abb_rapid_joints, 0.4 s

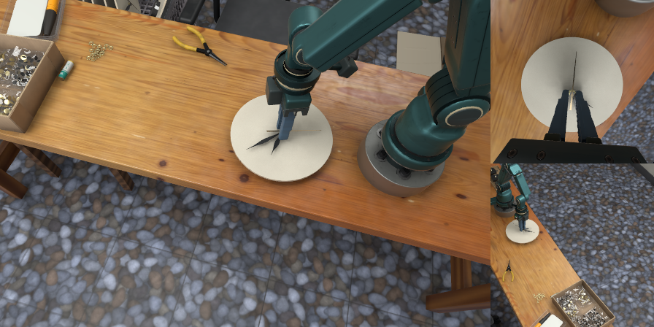R joints -13 18 126 0 36 -8, 228 11 759, -1 0 -100, -36 93 0, 13. Camera 229 371 1293, 8 -45 -89, -97 -25 4
MoveAbsJ [-12.9,18.2,125.8,0.0,36.4,-8.4], vmax, fine, tool0;
g_MoveTo 12.7;

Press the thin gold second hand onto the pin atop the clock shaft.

MoveAbsJ [-14.6,16.8,125.5,0.1,37.9,-6.7], vmax, fine, tool0;
